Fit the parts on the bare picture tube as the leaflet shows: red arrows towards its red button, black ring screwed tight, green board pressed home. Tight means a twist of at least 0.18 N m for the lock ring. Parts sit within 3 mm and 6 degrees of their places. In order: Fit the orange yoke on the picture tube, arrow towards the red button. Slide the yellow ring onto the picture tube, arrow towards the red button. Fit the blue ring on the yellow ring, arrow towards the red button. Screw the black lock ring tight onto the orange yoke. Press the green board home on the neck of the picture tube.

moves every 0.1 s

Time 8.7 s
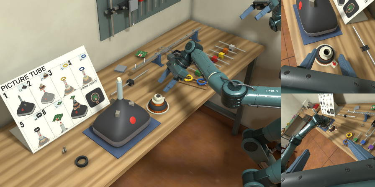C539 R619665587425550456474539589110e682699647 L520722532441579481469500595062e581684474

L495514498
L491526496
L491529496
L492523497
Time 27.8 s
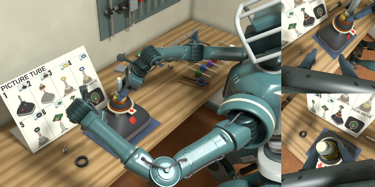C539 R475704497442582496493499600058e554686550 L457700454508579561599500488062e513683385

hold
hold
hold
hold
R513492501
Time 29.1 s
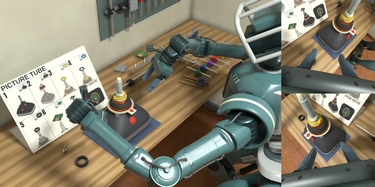C539 R504703513444582487476499597070e568696576 L457700454508579561599500488062e513683385

R539515536500490499500
R539515536500490499500
R539516536500489499500
R539516535500489499500
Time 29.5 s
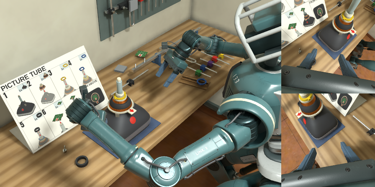C539 R521709528447582478462499592070e588703592 L457700454508579561599500488062e513683385

R539515535500490499500
R539515536500490499500
R539514536500489500500
R538514535500489500500
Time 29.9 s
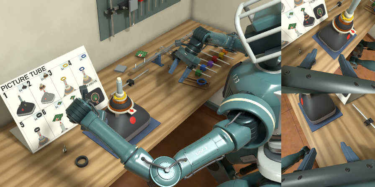C539 R537715543451582470448500585070e615705602 L457700454508579561599500488062e513683385

R538515535500490499500
R538515535500490499500
R539515535501490500500
R539515535501490500500
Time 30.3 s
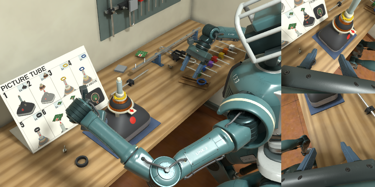C539 R554721558456582463435500576070e645695605 L457700454508579561599500488062e513683385

R539514536500489499500
R538514536500489499500
R537514535501490500500
R530511528501492500500
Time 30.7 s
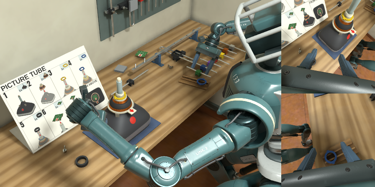C539 R570727572463582457425501566070e664669599 L457700454508579561599500488062e513683385

R522507520501494500500
R513505511500496500500
R507503506
R503501502
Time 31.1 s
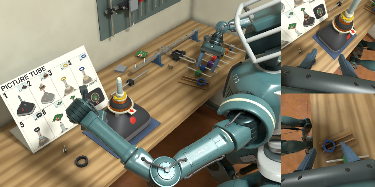C539 R576730578465582455421500561070e667663597 L457700454508579561599500488062e513683385

R501500501
hold
hold
R498510496
R496521493500499500500
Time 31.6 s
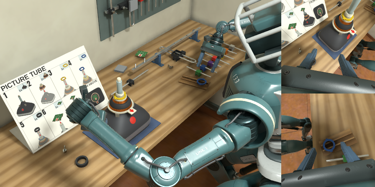C539 R576731578465582455421500561070e667664597 L457700454508579561599500488062e513683385

R495526492
R495524493
R496520494
R497516495
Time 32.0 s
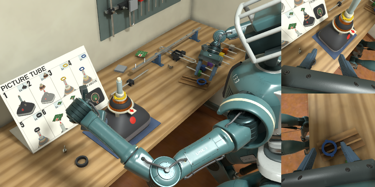C539 R574741575466582455420500561070e664670600 L457700454508579561599500488062e513683385

R497513496
R497512496
R498507498
hold
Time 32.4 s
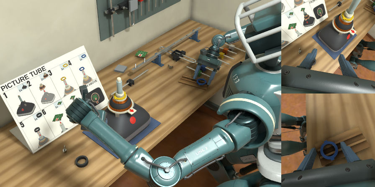C539 R573745573465582455421500561070e662674601 L457700454508579561599500488062e513683385

R501502500500500499460
R501502500500500499460
R501502500500500499460
R501502499500500499460
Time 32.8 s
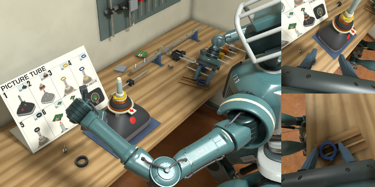C539 R573745574465582455421499561052e662674601 L457700454508579561599500488062e513683385

R501502499500500499460
R501502499499500499490
R501502499499500499490
R501502499500500499490
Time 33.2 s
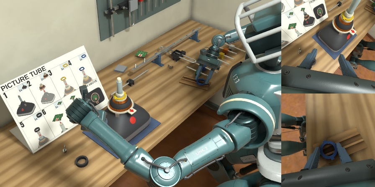C539 R573745573465582455421500561047e662674601 L457700454508579561599500488062e513683385

hold
hold
hold
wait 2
R501487499
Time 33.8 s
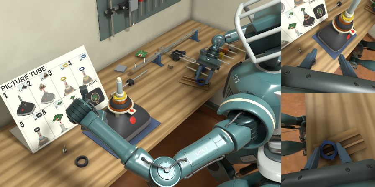C539 R573745573466583455421500561047e662674601 L457700454508579561599500488062e513683385

R499473498
R490465492500501500500
R480465484499502500500
R471468477499502500500
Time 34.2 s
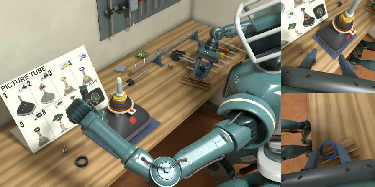C539 R567731569465583456422500562047e662675601 L457700454508579561599500488062e513683385

R465473473500503500500
R462475470500504500500e450556510
R462474470500504501500e441544506
R463474471500504500500e438531503
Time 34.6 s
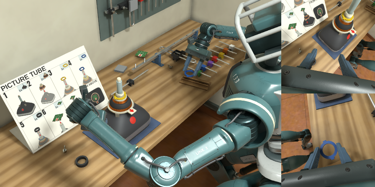C539 R552720557463583458425500566047e642697605 L457700454508579561599500488062e513683385

R463475470499504500500
R463475470500504500500
R463475470500504501500
R463474470500504501500
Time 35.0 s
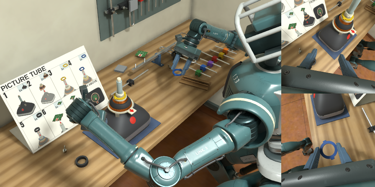C539 R536709544460583461429500571047e614703603 L457700454508579561599500488062e513683385

R463474470500503500500
R463475471500503500500
R463475471500504500500
R463474471500504501500
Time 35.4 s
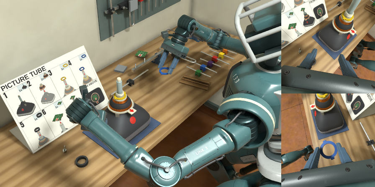C539 R520698532459583463433500574047e590697595 L457700454508579561599500488062e513683385

R464475472500504501500
R463474471499504501500
R463474470499504500500
R463475471500504501500
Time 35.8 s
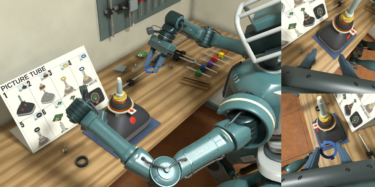C539 R505687519457583465437500578047e573687584 L457700454508579561599500488062e513683385

R463477471500504501500
R462479471500503501500
R460482469500503501500
R459487469500504501500
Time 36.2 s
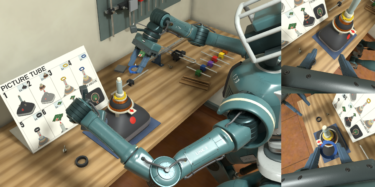C539 R488679506455583468441500581047e561676568 L457700454508579561599500488062e513683385

R461491470500504501500
R468495476500503501500
R477498484
R486499492499501501500
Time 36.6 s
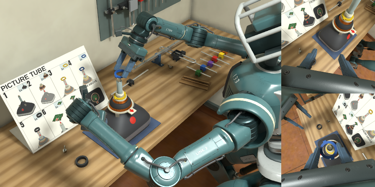C539 R476677497453583469444499583047e555669553 L457700454508579561599500488062e513683385

R493500496
R497500498
hold
R500500500
hold
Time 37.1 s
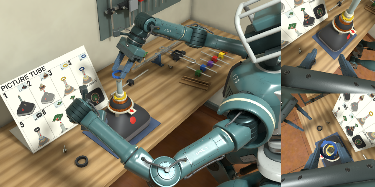C539 R475677496453583469444499583047e555668551 L457700454508579561599500488062e513683385

hold
hold
R500512501500500499500
R499524502
R499533502500500499500
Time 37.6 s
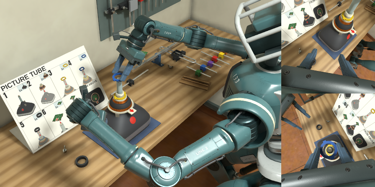C539 R475682496454583469444500583047e555671552 L457700454508579561599500488062e513683385

R500536501e500526506
R500534500
R500528500
R500520500
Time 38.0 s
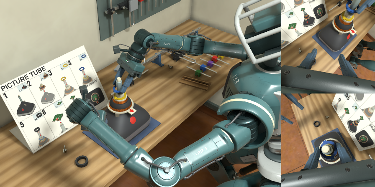C539 R475696496454583469444500583047e555681555 L457700454508579561599500488062e513683386

R500515500
R500514500
R500513500500500500523
R500508500
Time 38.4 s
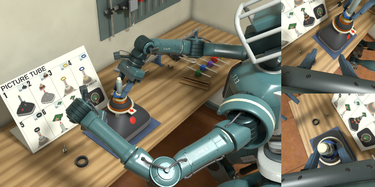C539 R475702496454583469444500583050e556684556 L457700454508579561599500488062e513683386

hold
hold
hold
hold
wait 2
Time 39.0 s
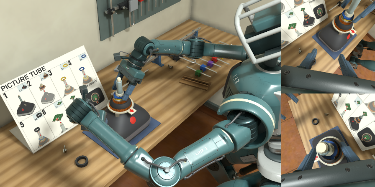C539 R475703496454583469444500583070e556685556 L457700454508579561599500488062e513683386

R512492508 L496505500497493500507
R523485515 L492511499494486501500
R525484518498498503500 L490513499493482501500
R520489515496495507536 L490514498492482500500
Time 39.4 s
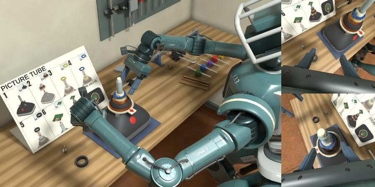C539 R482698501453582468444500583070e559685564 L454704454497583555600500504069e514683384

R512498512493493510500 L490514498492483499500
R505505509490491512500 L491513498493483499500
R500509507489490512500 L492513498493483499500
R497510506489490512500 L491513498493482498500
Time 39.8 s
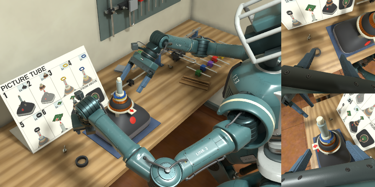C539 R485699506445568452434500575103e567696574 L450710452486589544596500529069e513683385

R496510505488491512500 L491513498493483497500
R497511505488491512500 L492514497493482497500
R498510505487490512500 L493513497493482496500
R499509505487490511500 L493512498493483496500
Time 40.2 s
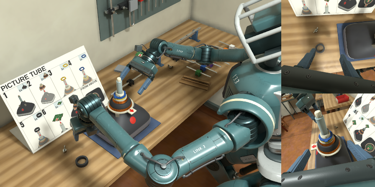C539 R484703508443548433424500565106e575709577 L447715452482594530585500553069e511684388

R499510506487491511500 L492513498493483496500
R499510506487491510500 L493514498494483495500
R499510505486490510500 L493513498495483495500
R499509505486490509500 L494513497495483495500
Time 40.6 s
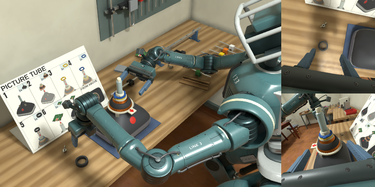C539 R484707510448525418416500554106e580721574 L444721451483597517569500572069e508684394

R500508504489492507500 L494513498495482494500
R500505503492495505500 L494513498495482494500
R500503501495497503500 L494513499496483494500
L494513498496483493500
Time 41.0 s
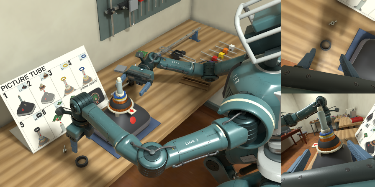C539 R484709512454510412411500547106e580726569 L441726450489599506548500588069e505685400

R500500500499499501500 L495512499496483493500
L495512499497484494500
R500500500500500500500 L496510499498487495500
L497507499499491496500
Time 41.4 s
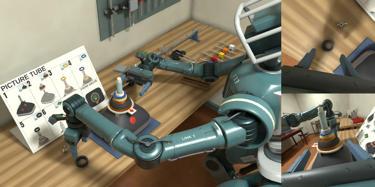C539 R484709512454509411411500546106e580726568 L439731449498600500527500596069e502685408

L498503500500494498500
L499501501500497499500
L500501500
hold
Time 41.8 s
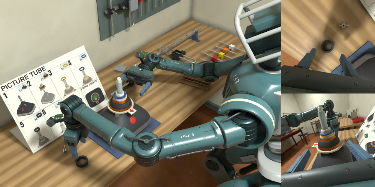C539 R484709512454509412411500546106e580726568 L439732449500600500521500598069e502686410

hold
hold
L500515499
L501530499
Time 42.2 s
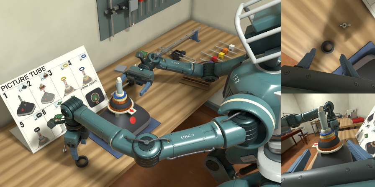C539 R484709512454509412411500546106e580726568 L439737449500600500521500598069e502686410

L501535498
L501528499
L501523499
L500519500
